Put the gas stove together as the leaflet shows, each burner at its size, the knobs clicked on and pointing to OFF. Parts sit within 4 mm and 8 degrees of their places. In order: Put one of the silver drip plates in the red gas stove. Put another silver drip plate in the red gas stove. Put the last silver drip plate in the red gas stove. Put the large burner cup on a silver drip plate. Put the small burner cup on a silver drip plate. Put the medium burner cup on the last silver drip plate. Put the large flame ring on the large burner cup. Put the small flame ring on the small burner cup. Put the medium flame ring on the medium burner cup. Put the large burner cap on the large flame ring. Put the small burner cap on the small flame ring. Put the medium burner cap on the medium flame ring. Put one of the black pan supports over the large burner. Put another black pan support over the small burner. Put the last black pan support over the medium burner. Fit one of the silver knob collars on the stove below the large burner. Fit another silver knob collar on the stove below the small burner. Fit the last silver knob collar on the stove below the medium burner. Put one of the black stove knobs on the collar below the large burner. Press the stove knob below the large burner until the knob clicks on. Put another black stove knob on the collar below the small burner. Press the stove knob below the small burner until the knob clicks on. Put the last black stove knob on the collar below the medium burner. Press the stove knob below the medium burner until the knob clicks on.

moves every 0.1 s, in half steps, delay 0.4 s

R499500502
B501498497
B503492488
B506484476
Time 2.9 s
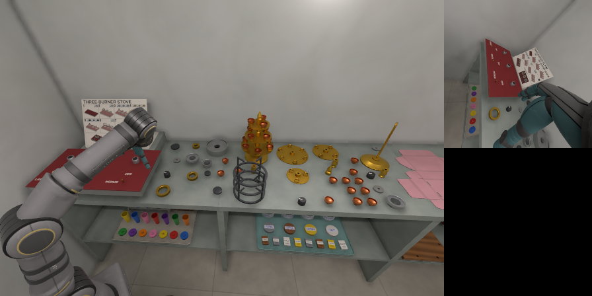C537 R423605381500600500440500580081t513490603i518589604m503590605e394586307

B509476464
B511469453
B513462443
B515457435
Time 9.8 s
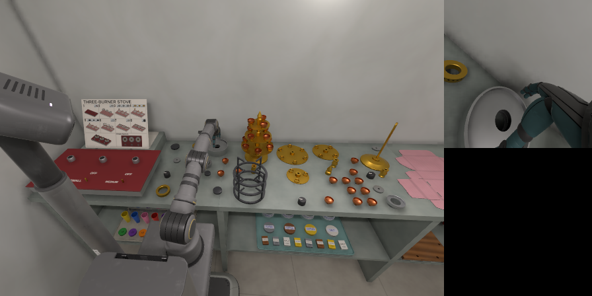C537 R481683509500600500522500598081t513481599i517597599m503598601e466632405

hold
hold
hold
hold
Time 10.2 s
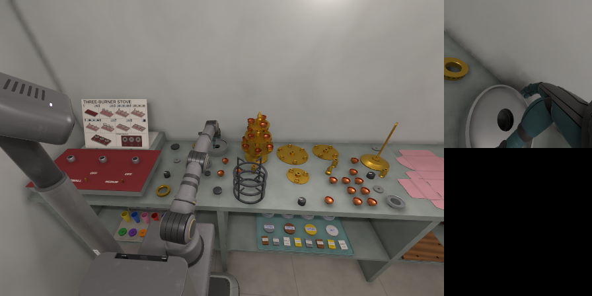C537 R481684509500600500522500598081t513481599i517597599m503598601e466632406

hold
R501498498
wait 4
R503504500499500502500
R506508499496500502500
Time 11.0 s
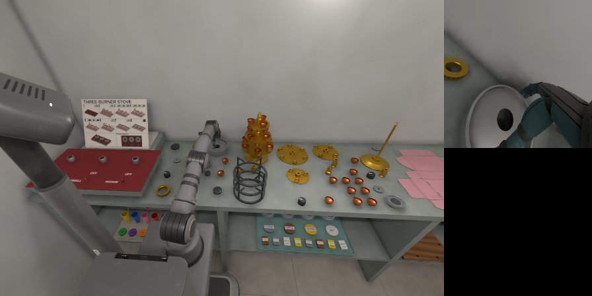C537 R481684509500600500522500598081t513481599i517597599m503598601e466632405

R506512499
R503512500
R501512498
R500512500
R501514498
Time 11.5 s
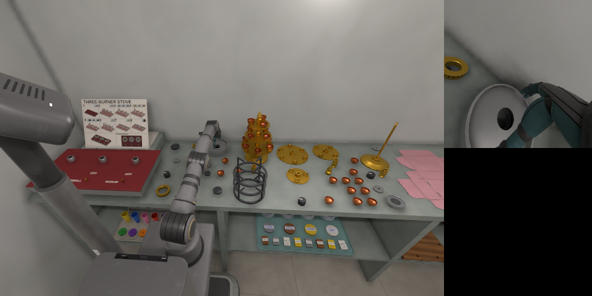C537 R481685509500600499522501597081t513481599i517597599m503598601e466633406

R500514500
R501514498
R500512500
R500512500
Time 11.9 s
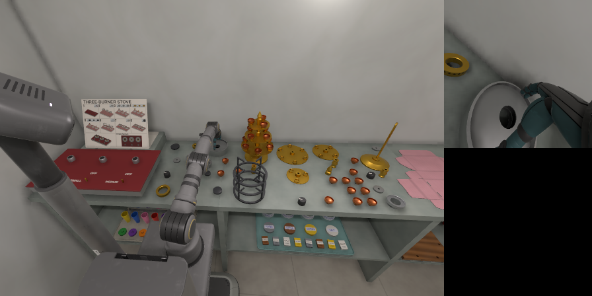C537 R481687509499600498522502597081t513481599i517597599m503598601e466635406

R500510500
R501510498
R501498498
hold
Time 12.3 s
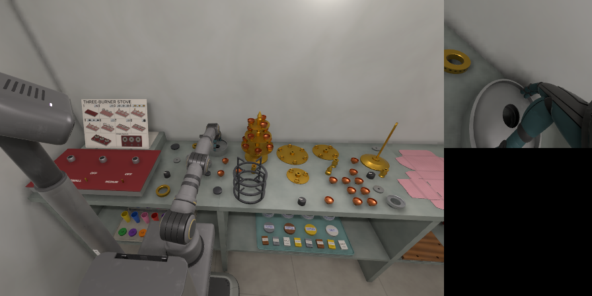C537 R481690509499600498522502597081t513481599i517597599m503598601e466635406

hold
hold
hold
R500500500
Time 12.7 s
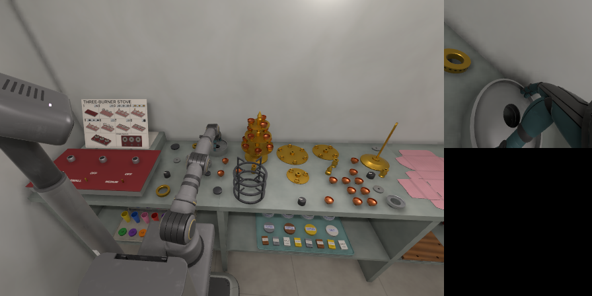C537 R481690509500600499522501598081t513481599i517597599m503598600e466635406

hold
R501502498
R501502498
Rm500499500
Rm500499500
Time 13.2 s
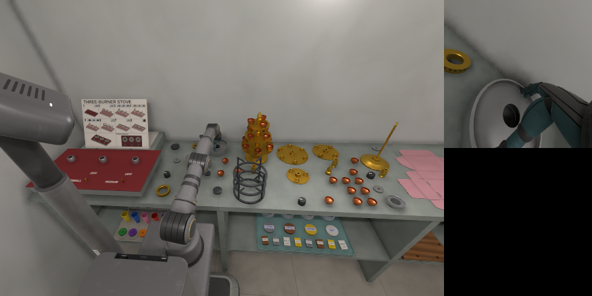C537 R481690509499600498522502597081t513481599i517597599m503598601e466636406

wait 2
R500502500
R500504500
hold
Rm500499501
R501504498
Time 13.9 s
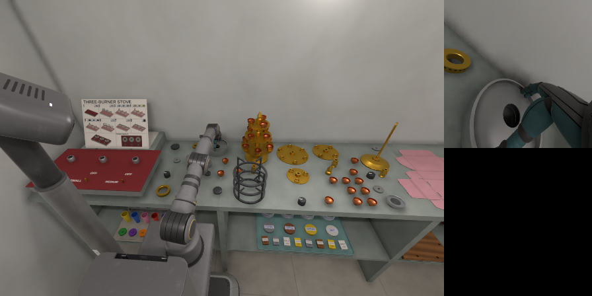C537 R481690509500600499522502598081t513481599i517597599m504599600e466635406

hold
hold
Rt502498500i501498502m500506498
Ri503508496m500508497
Rt502497500m500508497
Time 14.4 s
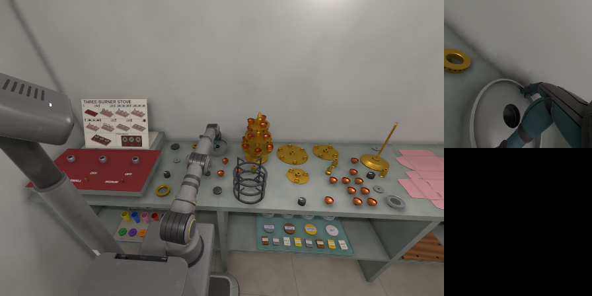C537 R481690509500600499522501598081t513481599i517597599m503598600e466635406

Rt501496498m500508496
Rt501494497i501508495m500508496
Ri501507495m500508496
Rt501491495i501507495m500508496
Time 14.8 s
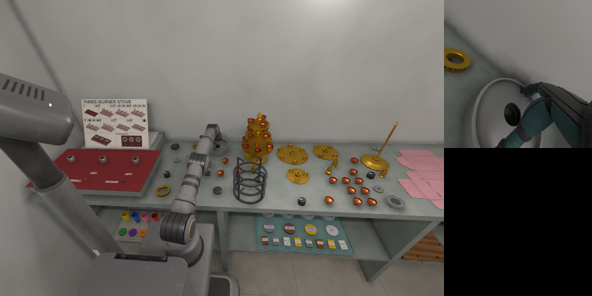C537 R481690509500600499522501598081t514481600i520602597m504602599e466635406

Ri501507495m499508496
Ri500507494
Rm498508496
hold
hold
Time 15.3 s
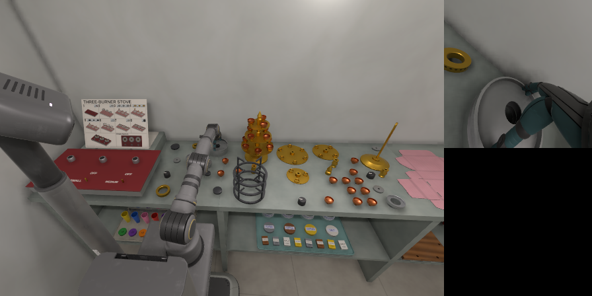C537 R481690509499600498522502597081t515483601i521606595m504605598e466636406

R502492501
R500482500
R495464496
R489448489
R476440476500498500500
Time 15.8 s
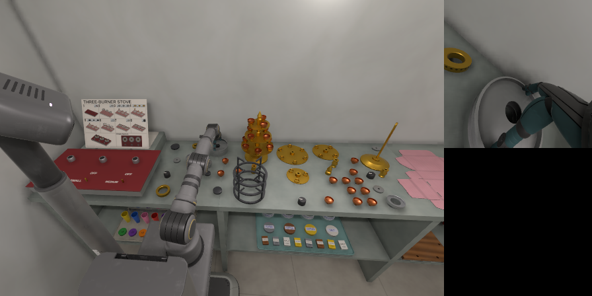C537 R481690509499600498522502597081t515484601i520606595m504606597e466636407

R464438462500496500500
R450442447499496502500
R437444434499494502500
R425450424497494500500
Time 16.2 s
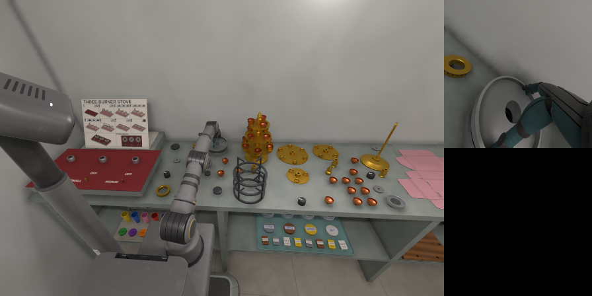C537 R480684508499600498522502598081t515484601i520607595m503606597e466632405

R416454415497494500500
R410458410497494500500
R408462406497494500500
R407466408497494500500
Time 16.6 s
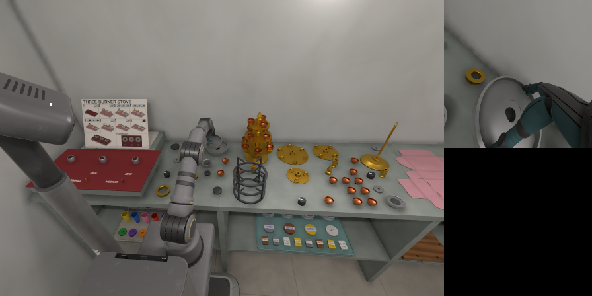C537 R471674498499600498519502598081t515485601i520607595m503606597e463614398

R408472409497494500500
R415474414496494502500
R421478422496494502500
R433480433
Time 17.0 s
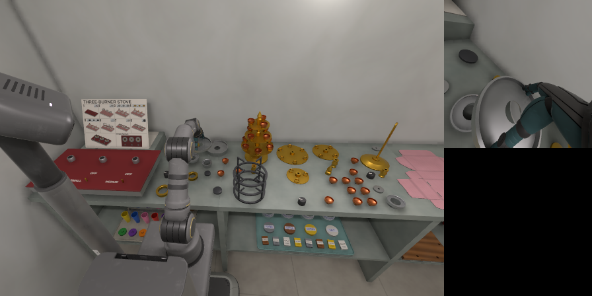C537 R455667482500600497516503599081t515485601i520607595m503606597e456599384

R444484444
R459486458
R472490471
R482494484
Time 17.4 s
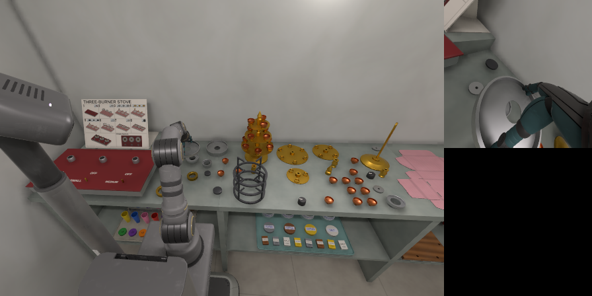C537 R440663467499600496512504599081t515485601i520607595m503606597e451591370

R492498491
R497498498500498500500
hold
hold
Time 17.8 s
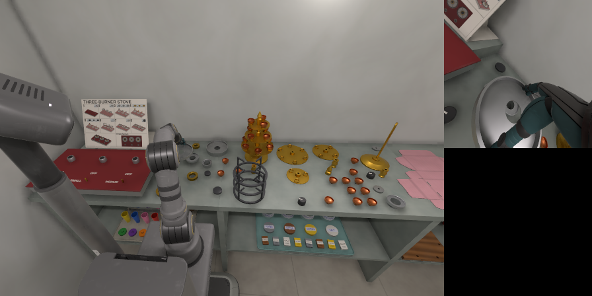C537 R432661459499600495512505599081t515485601i520607595m503606597e450588363

hold
hold
hold
hold
hold
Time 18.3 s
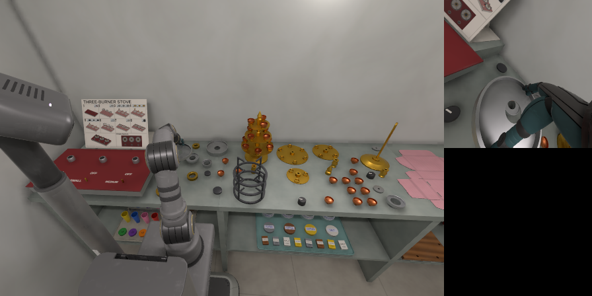C537 R431661459499600495511505599081t515485601i520607595m503606597e449588362

B500502500
B500507500
B500514500
B500521500
B500529500
B500536500
B501543500
B501548500
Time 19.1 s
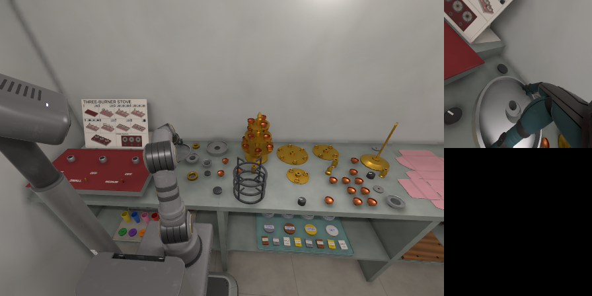C537 R429661459499600495511505599081t515485602i520607595m503607597e447588363

B500554500
B500558500
B501563500
B501566500
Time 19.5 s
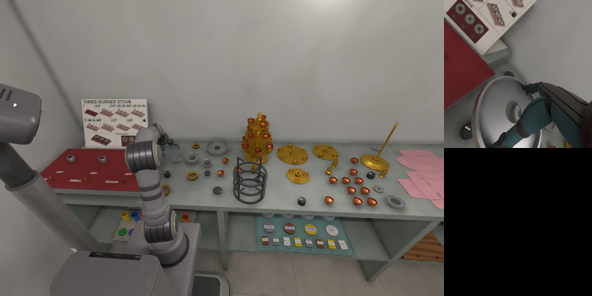C537 R414661460499600495511505599081t515485602i520607595m503607597e432588364

B501569499
B500571499
R502498501 B500572500
B501573500
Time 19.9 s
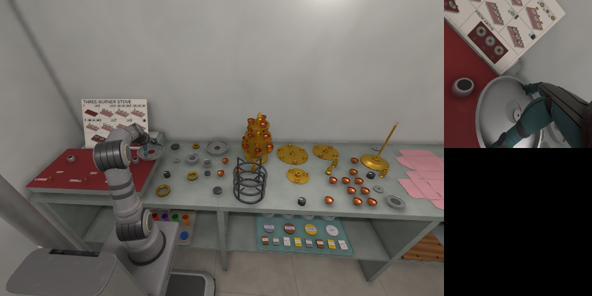C537 R389661463499600495511505599081t515485602i520607594m503607597e407588366

B501573500
B501571500
B500569500
B500567500
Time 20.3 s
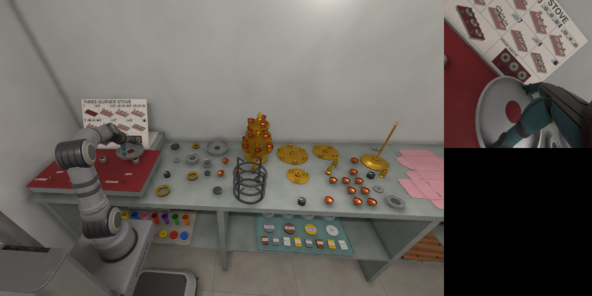C537 R359661466499600495511505599081t515485602i520607594m503607597e377588369

B500563500
B501559500
B501554500
B500549500
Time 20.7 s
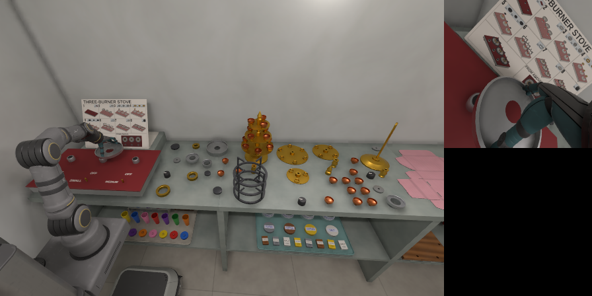C537 R328661469499600495511505599081t515485602i520607594m503607597e346588373

B500543499
B500537499
B501530500
B500522500
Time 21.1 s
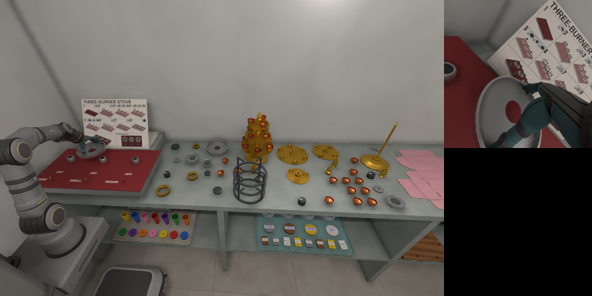C537 R303661472499600495511505599081t515485602i520607594m503607597e321588375

B500515500
B500508500
hold
hold
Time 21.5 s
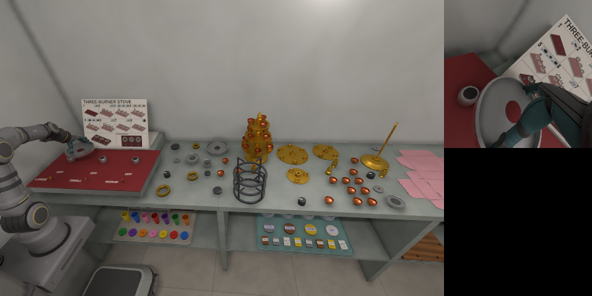C537 R286661473499600495511505599081t515485602i520607594m503607597e304588377

hold
hold
hold
hold
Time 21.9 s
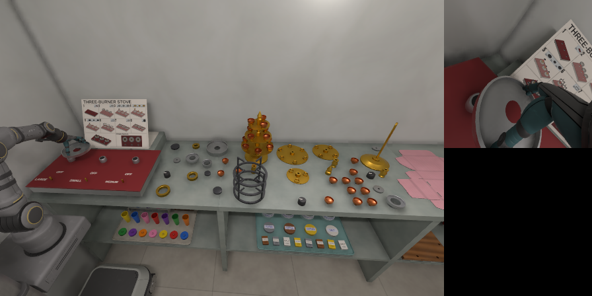C537 R282661474499600495511505599081t515485602i520607594m503607597e300588377

R496500499
R487502500500498500500
R473504499501494498500
R461506498501490496500
R450512497501486496500
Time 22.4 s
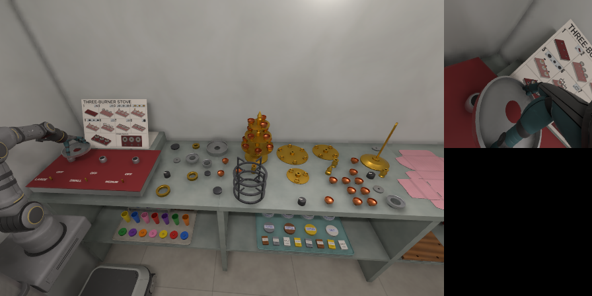C537 R282661474499600495511505599081t515485602i520607594m503607597e300588377

R442518496501482496500
R447524497501484496500
R455528496501486496500
R471528498
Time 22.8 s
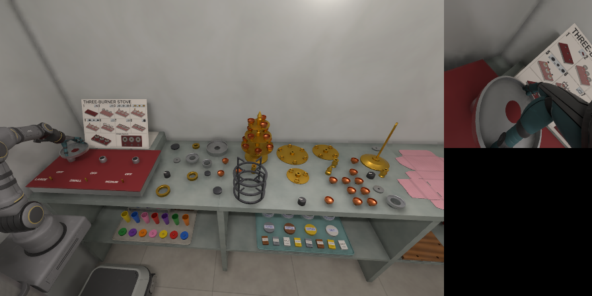C537 R278662473500600496508504600081t515485602i520607594m503607597e299588378

R486524499501494498500
R496516499500498500500
R500510500
hold
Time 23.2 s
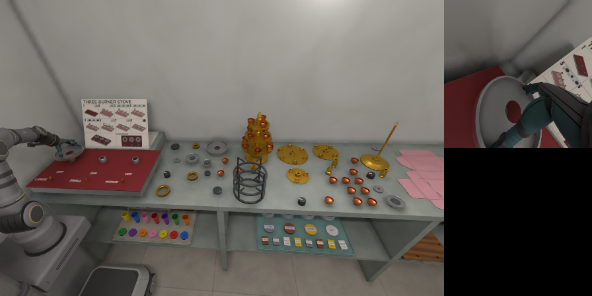C537 R269666473504600496499504600081t515485602i520607594m503607597e297589380

hold
hold
hold
R503502500
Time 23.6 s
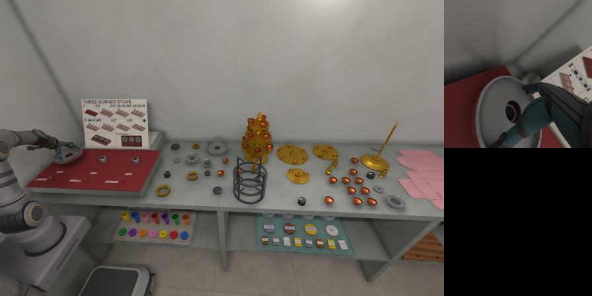C537 R266670472505600496496504600081t515485602i520607594m503607597e296590382

R503506500
R503510500
R503510500502500501500
R503510500
R503510500
R502510501
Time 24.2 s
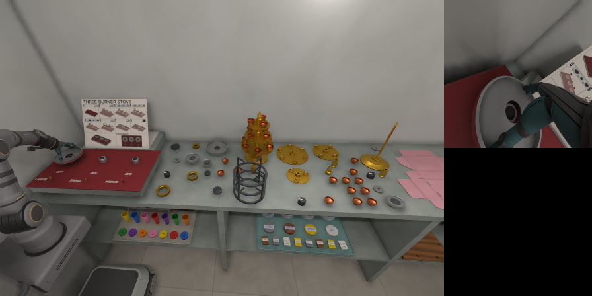C537 R267670472505600496496504600081t515485602i520607594m503607597e296590382

R500512500
R500512500
R501510498
R503510500
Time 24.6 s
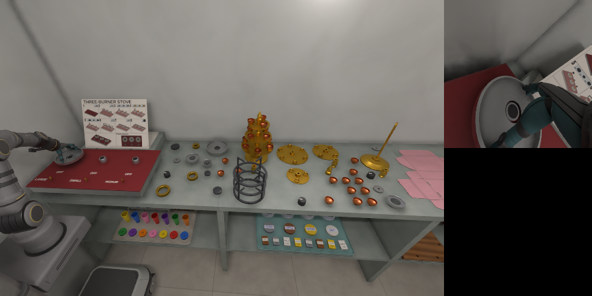C537 R267673472504600497496503600081t515485602i520607594m503607597e296590383

R503510500
R502510501
R502510501
R502508501
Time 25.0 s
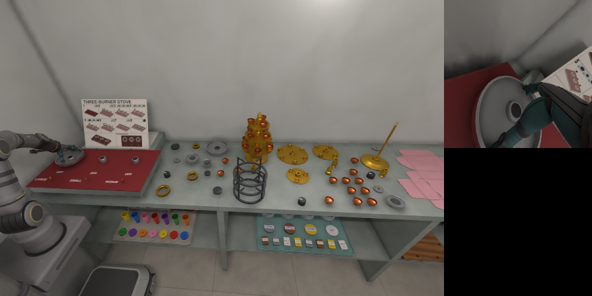C537 R267675472504600497496503600081t515485602i520607594m503607597e295590384

R503506500
R501504498
hold
R502500501
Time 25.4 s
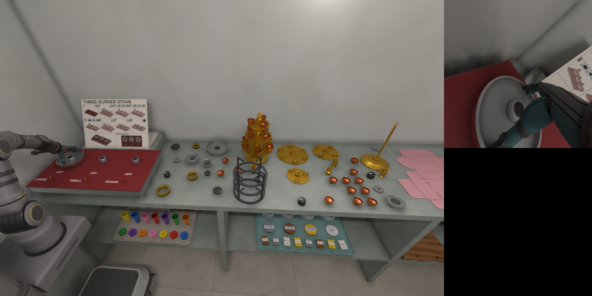C537 R267677472504600497496503600081t515485602i520607594m503607597e295591384

hold
R502498501
hold
hold
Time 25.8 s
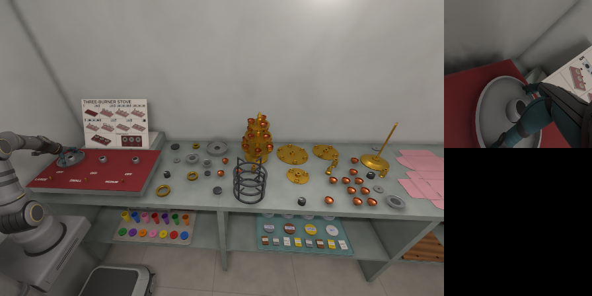C537 R267678472504600497496503600081t515485602i520607594m503607597e295591385

Rt498504501i498483509m500489505
Rm500484508
Rt498510503i498481509m500493502
Rt499515504i499486505m500495500
Rt500518504i500488503m500496499
R502506501t500514503
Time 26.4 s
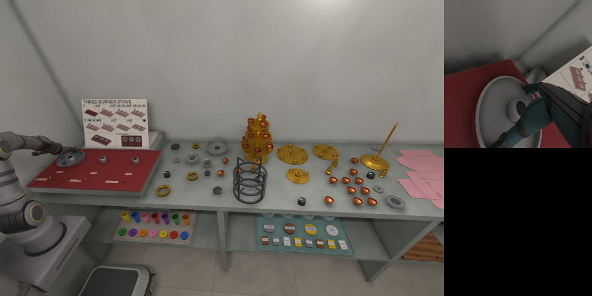C537 R267678472504600497496503600081t515485601i520606595m503606597e295591385

R502506501t500509502
R502506504t500506501i500496501
R502504504t500502500i500499500m500497502
Rt500497499i500502499m500498501
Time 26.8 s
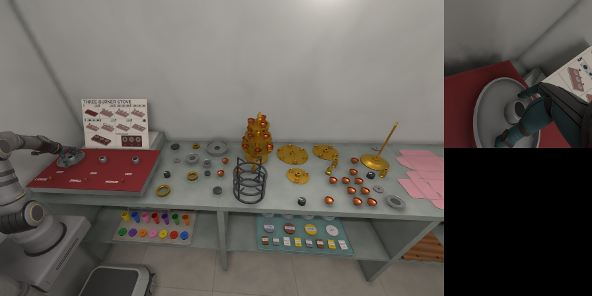C537 R267677473504600498496502600080t513498605i517585605m503596600e295591385

R503498502t500492499i500504499m500500501
R503488500t500491498i501506498
R509476502t500492498i501507498
R516462505t500489497i501510497m500497503
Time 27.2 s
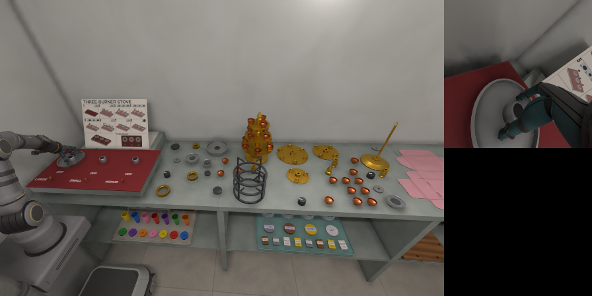C537 R267677473504600498496502600068t513506607i517580607m503593601e295591385

R538458509500502500500i500508498m500497503
R566460516500504500500i500506498
R590468521502506501500
R603476524
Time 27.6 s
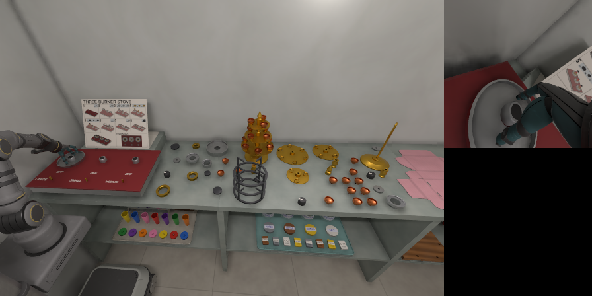C537 R267675473504600497496503600077t513497605i518582606m503593602e295591384

R599484523502504501500
R588490520502504501500
R571494517
R553498513500502500500
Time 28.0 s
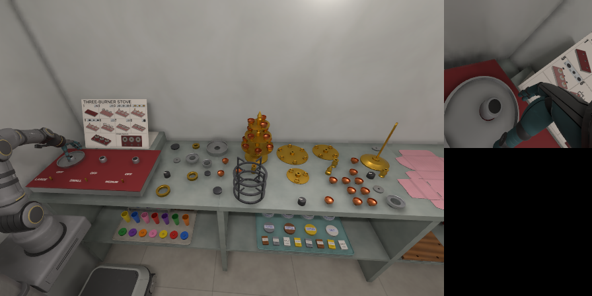C537 R277668476504600497498503600081t512489603i518589604m503590605e299589382

R535498510
R521500506
R510498503
hold
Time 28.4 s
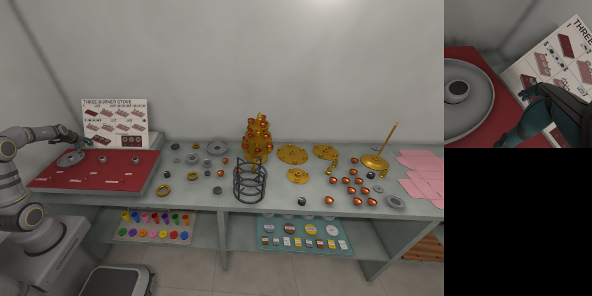C537 R293666480503600498501502600081t513489603i518590604m503590605e303589382

hold
hold
B500498500
B500493500
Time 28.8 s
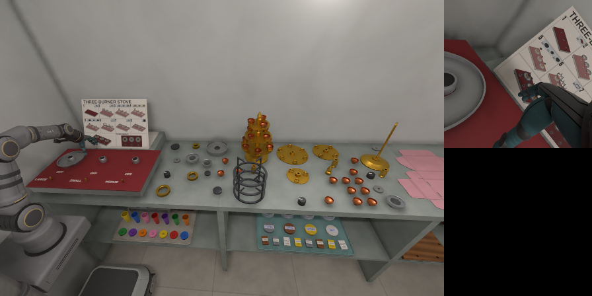C537 R297666481503600498501502600081t513488603i518590604m503590605e304590383

R503500500 B500486500
B500479500
B500471500
B500464500
B500457500
